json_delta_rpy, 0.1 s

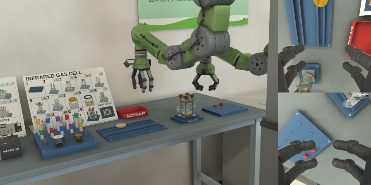R 507 -112 127, 9 -9 -99, 69 73 0, 28, tips 19 -22 130, 18 22 131, -18 21 131, -18 -21 131. L 562 232 180, 0 0 -100, 100 -1 0, 74, tips 19 45 146, 18 -45 147, -18 -45 146, -18 45 146. Base. Camera -702 881 467, 87 -44 -21, -46 -89 -5

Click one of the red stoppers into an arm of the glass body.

{"right": {"position": {"x": 5.3, "y": -20.0, "z": -12.0}, "rotation": {"roll": 0.2, "pitch": 0.2, "yaw": 0.0}}}
